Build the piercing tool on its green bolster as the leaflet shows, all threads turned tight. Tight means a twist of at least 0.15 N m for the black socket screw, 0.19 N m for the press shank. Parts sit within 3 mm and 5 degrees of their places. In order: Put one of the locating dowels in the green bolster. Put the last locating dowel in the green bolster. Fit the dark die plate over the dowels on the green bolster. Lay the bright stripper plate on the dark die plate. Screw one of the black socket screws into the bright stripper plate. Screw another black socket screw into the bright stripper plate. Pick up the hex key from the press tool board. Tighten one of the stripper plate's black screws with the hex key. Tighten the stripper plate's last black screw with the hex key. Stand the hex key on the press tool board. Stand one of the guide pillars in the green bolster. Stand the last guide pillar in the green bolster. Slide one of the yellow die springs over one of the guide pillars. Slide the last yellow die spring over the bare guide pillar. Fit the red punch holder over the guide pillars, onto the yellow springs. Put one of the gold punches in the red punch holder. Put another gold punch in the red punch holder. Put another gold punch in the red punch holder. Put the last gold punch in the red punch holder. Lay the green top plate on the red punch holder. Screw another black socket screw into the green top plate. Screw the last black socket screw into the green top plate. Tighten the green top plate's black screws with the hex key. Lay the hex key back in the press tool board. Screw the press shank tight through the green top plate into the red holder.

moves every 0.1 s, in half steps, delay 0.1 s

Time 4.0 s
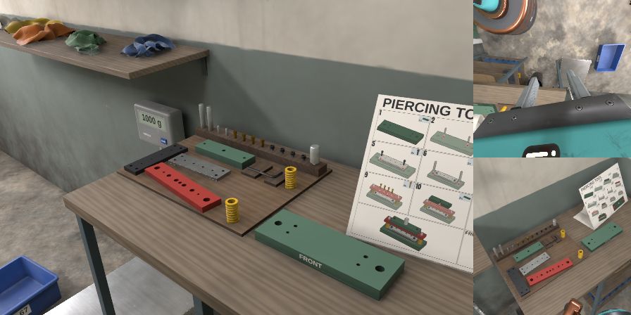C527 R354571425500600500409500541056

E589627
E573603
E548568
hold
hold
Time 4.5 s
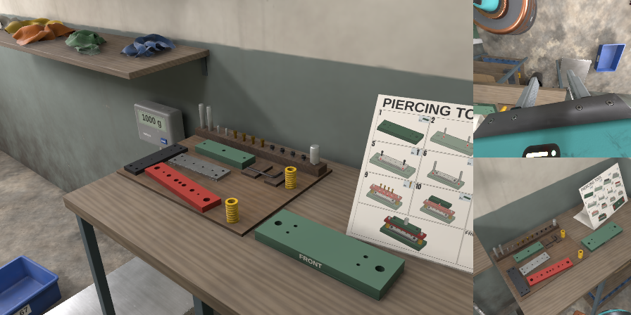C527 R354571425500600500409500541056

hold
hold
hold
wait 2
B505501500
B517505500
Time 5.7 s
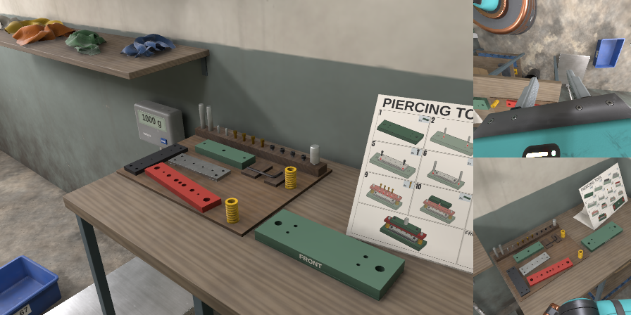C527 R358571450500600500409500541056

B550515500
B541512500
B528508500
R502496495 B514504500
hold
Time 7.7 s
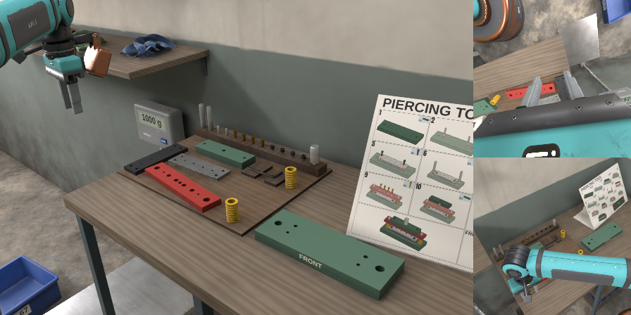C527 R401588498499600499440500580044

R612542577501538498500
R612542578501538498495
R613542577501540498500
R611542576501540498497
R612542577501538498500
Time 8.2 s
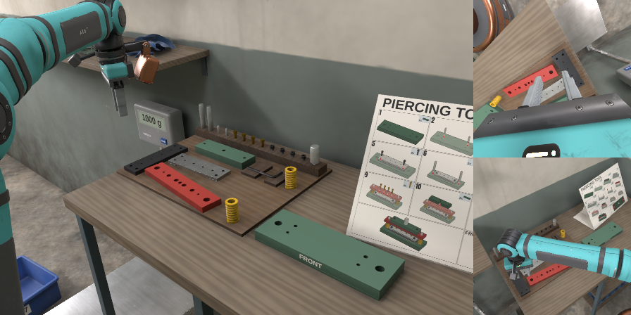C527 R424597514500600500464500593036

R612542577500538500497
R612542576500538500500
R610542576500540500500
R609542575500540498500
R610542576500538498495
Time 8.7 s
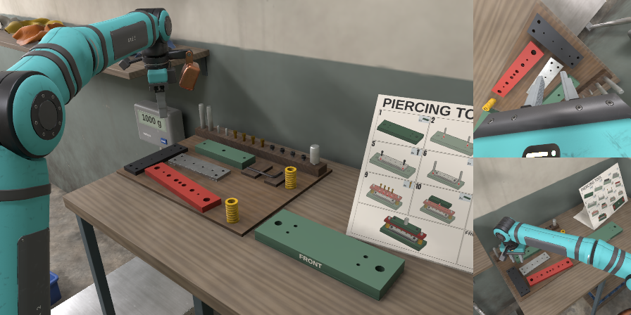C527 R447606531499600499492501600033

R612544575502538498500
R610544575502538500497
R610546575502538500500
R607546573500538500500
R596546565500534498500
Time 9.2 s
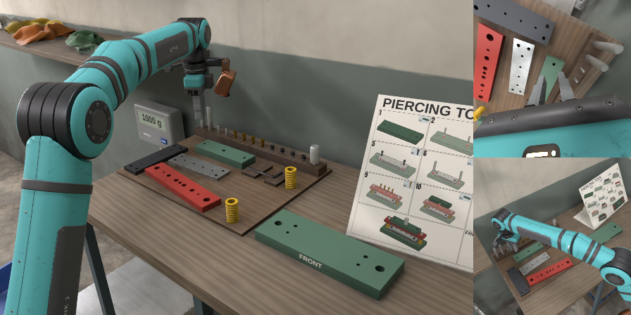C527 R470616547499600500520500598025

R580542555500528498495
R557534539501520498500
R537526525502512499500
R518516511
hold
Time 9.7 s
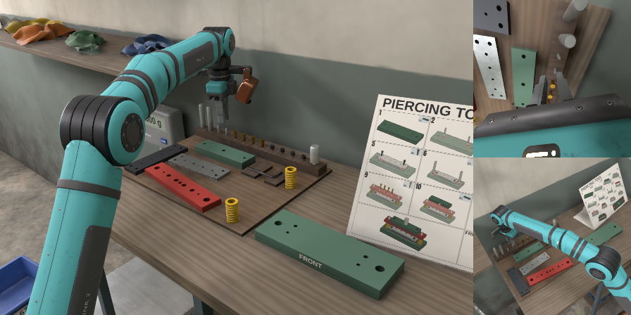C527 R482624556500600500533500594020

R502500499500502500500
hold
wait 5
R497496499
hold
hold
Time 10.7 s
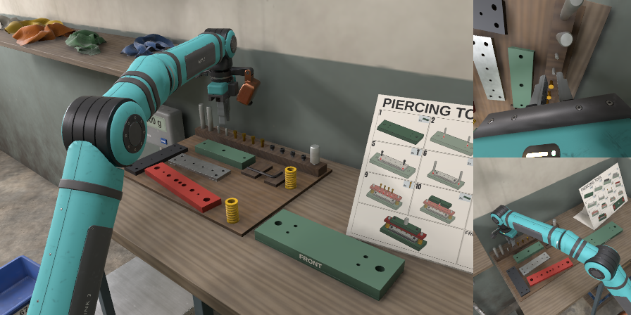C527 R482624556500600500534500594020

hold
hold
R503506490
R506518483
R506532481
R504540488
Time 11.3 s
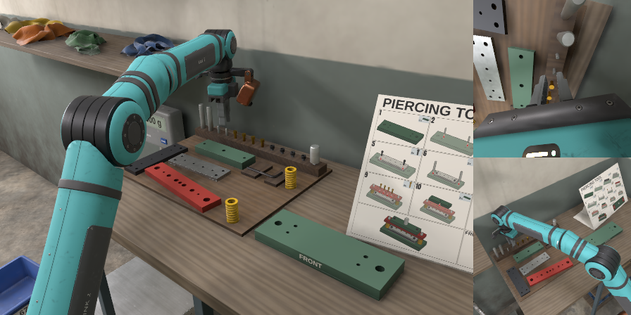C527 R483626555500600500534500594020

R501538496
R499530498
R499524498500500500480
hold
hold
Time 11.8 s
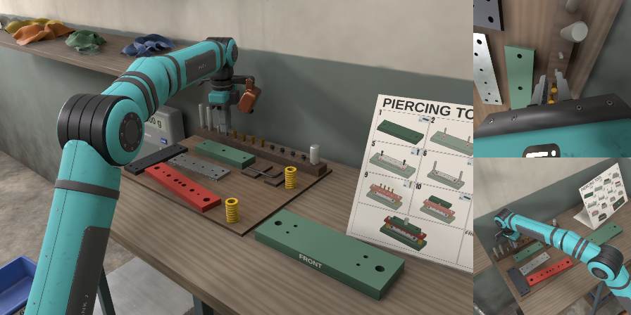C527 R483629554500600502534498594000

hold
hold
hold
R498524494494500502520
hold
hold
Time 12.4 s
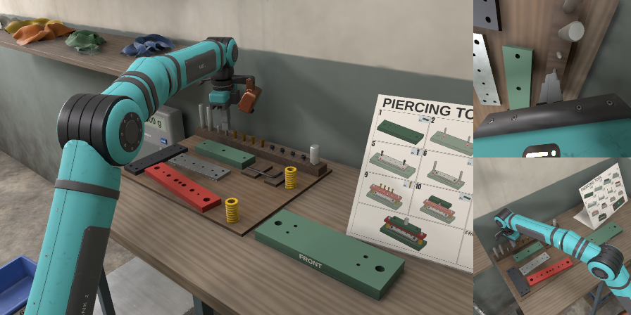C527 R483629554500600502534498594009

R500524500
hold
hold
R500502500
R500478500
R500450506
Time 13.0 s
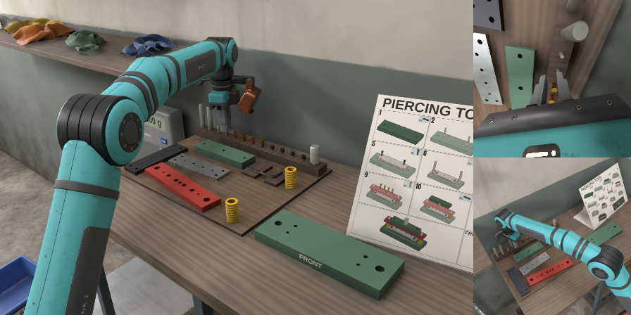C527 R483629554499600500534500594019

R500430511
R500444511
R500480513
R502508510
R499516504
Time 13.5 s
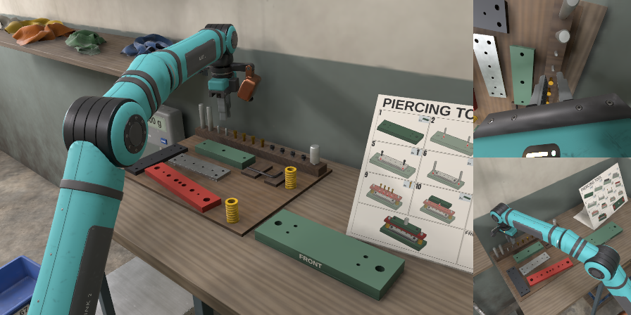C527 R483621557499600500534500594020

R500512500
hold
hold
hold
hold
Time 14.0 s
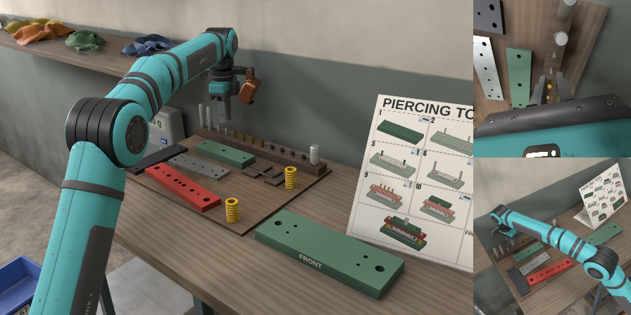C527 R483624557499600500534501594020

R499510496
R499522496
R499536496
R499540498
R499534498
R499524498
